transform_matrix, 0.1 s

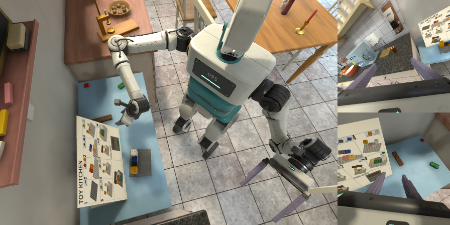R 487 -280 200, 24 -50 -83, -91 -42 -1, 60. L 397 406 406, 92 -14 -37, -30 -85 -43, 128. Base. Camera 626 170 1078, -35 -29 -89, -68 73 3
right matrix: 0.344 -0.908 0.239 0.487 -0.760 -0.419 -0.497 -0.280 0.552 -0.011 -0.834 0.200; gripper: 0.060
left matrix: 0.253 -0.296 0.921 0.397 -0.505 -0.852 -0.135 0.406 0.825 -0.431 -0.365 0.406; gripper: 0.128
base: 0.000 0.000 0.000

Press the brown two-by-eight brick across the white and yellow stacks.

right matrix: 0.334 -0.918 0.216 0.480 -0.774 -0.397 -0.493 -0.330 0.538 -0.003 -0.843 0.194
left matrix: 0.255 -0.295 0.921 0.397 -0.506 -0.852 -0.133 0.406 0.824 -0.432 -0.366 0.406
